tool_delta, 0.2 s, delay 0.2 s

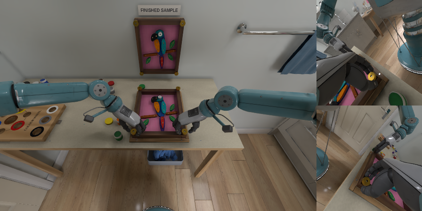R 115 490 288, 1 100 1, -100 1 9, 29, tips 15 24 124, 24 69 125, 7 69 125. L -107 489 286, -1 100 0, -97 -1 25, 30, tips 15 -24 125, 24 -69 125, 7 -69 125. Base. Head 0 49. Camera 553, 0 75 66, 100 0 0

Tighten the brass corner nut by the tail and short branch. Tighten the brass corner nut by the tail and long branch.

R502501500499501441500t500501500i500500500m500500500 L500500500500500443501t500500500i500501500m500499500 B500500500 E500500
